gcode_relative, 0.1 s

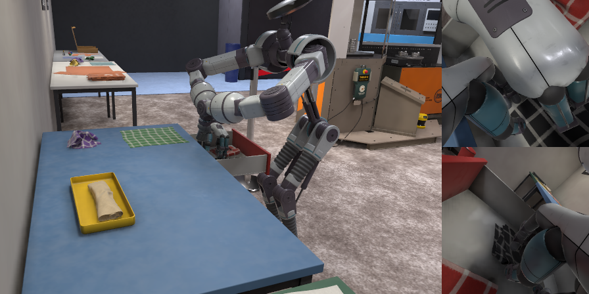R 492 95 761, 16 28 -95, 0 96 29, 28, tips 22 34 153, 30 82 155, 6 82 155. L 576 95 761, 13 46 -88, 0 89 46, 29, tips 21 -33 154, 30 -83 155, 6 -82 154. Base. Camera 1183 1774 1433, -36 -87 -33, -93 37 4

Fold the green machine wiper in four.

T1 G91 G1 X-0.1 Y-5.1 Z-0.2 A0.0 B0.0 C0.0 S27.9
T2 G91 G1 X-0.1 Y-5.3 Z-0.2 A0.0 B0.0 C0.0 S28.5
